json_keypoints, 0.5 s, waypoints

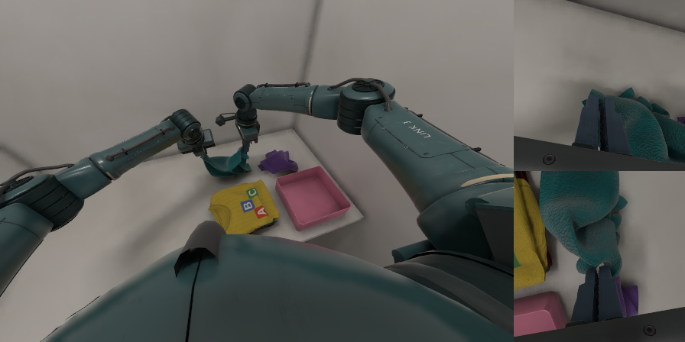R 596 -98 947, 8 5 -100, 99 12 9, 2. L 616 65 946, 45 -3 -89, 6 -100 6, 5. Base. Head -14 50. Camera 104 -19 1399, 62 -16 -77, -24 -97 0
{"right": {"points": [586.0, -103.3, 1066.1, 585.0, -98.9, 945.6, 607.0, -96.3, 947.6]}, "left": {"points": [562.4, 68.3, 1052.7, 617.1, 52.7, 946.4, 615.5, 77.4, 944.8]}, "base": [0.0, 0.0, 0.000], "head": [-0.245, 0.873]}

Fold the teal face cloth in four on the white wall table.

{"right": {"points": [582.8, -98.0, 1107.1, 588.0, -90.7, 987.0, 607.7, -88.1, 989.7]}, "left": {"points": [557.6, 81.8, 1095.6, 611.1, 67.2, 988.3, 606.5, 93.6, 985.8]}}
